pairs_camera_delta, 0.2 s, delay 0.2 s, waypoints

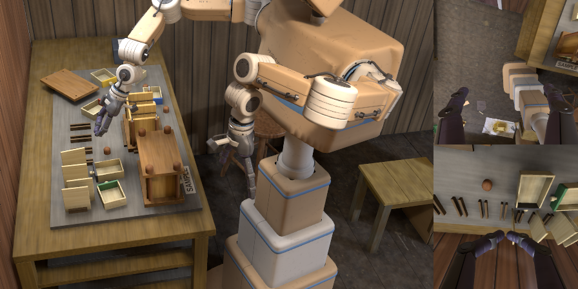R -397 -43 1760, -52 77 38, 31 58 -75, 2, tips 0 -10 144, 0 9 144. L 51 80 1348, -4 79 61, -47 -55 69, 126, tips 0 75 146, 0 -74 147. Base. Camera 1205, 4 -79 -61

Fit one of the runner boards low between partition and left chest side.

R: position x=-60 y=+33 z=-30 rotation rx=-0.3 ry=-6.0 rz=+0.8 grip=+10 thumb thumb_x=+0 thumb_y=-5 thumb_z=+2 index index_x=+0 index_y=+6 index_z=+3 | L: position x=+0 y=+1 z=+0 rotation rx=+0.0 ry=+0.0 rz=+0.0 | base forward=+1 left=+1 turn_left=-0.1
